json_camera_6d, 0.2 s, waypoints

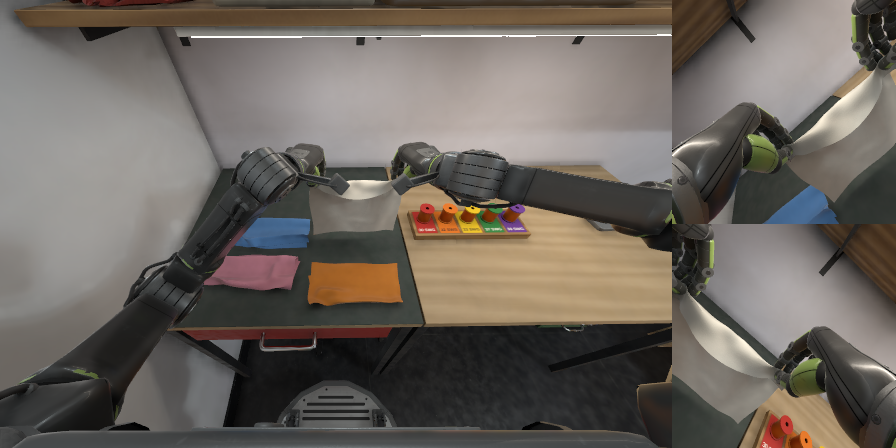R 147 -106 555, -10 30 95, -23 -93 27, 0, tips 15 42 123, 21 56 125, 4 56 125, -13 50 122, -28 53 109. L -43 -102 554, 10 31 94, -22 93 -29, 0, tips 15 -43 122, 21 -56 125, 4 -56 124, -13 -53 122, -28 -55 109. Base. Head 0 49. Camera 1412, 0 -66 -75
{"right": {"position": [0.147, -0.106, 0.555], "rotation": [-0.968, 0.192, -0.161, -0.230, -0.935, 0.271], "gripper": 0.000, "thumb": [0.015, 0.042, 0.123], "index": [0.021, 0.056, 0.125], "middle": [0.004, 0.056, 0.125], "ring": [-0.013, 0.050, 0.122], "little": [-0.028, 0.053, 0.109]}, "left": {"position": [-0.043, -0.102, 0.554], "rotation": [0.971, 0.179, -0.158, -0.219, 0.932, -0.287], "gripper": 0.000, "thumb": [0.015, -0.043, 0.122], "index": [0.021, -0.056, 0.125], "middle": [0.004, -0.056, 0.124], "ring": [-0.013, -0.053, 0.122], "little": [-0.028, -0.055, 0.109]}, "base": [0.000, 0.000, 0.000], "head": [-0.001, 0.850]}

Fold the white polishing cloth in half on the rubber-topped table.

{"right": {"position": [0.148, -0.093, 0.543], "rotation": [-0.968, 0.192, -0.161, -0.231, -0.934, 0.274], "gripper": 0.000, "thumb": [0.017, 0.052, 0.119], "index": [0.021, 0.048, 0.122], "middle": [0.004, 0.053, 0.124], "ring": [-0.013, 0.050, 0.122], "little": [-0.028, 0.053, 0.109]}, "left": {"position": [-0.042, -0.090, 0.543], "rotation": [0.971, 0.179, -0.157, -0.219, 0.932, -0.290], "gripper": 0.000, "thumb": [0.017, -0.051, 0.119], "index": [0.020, -0.050, 0.123], "middle": [0.004, -0.055, 0.124], "ring": [-0.013, -0.054, 0.122], "little": [-0.028, -0.055, 0.109]}, "base": [0.000, 0.000, 0.000], "head": [-0.002, 0.850]}
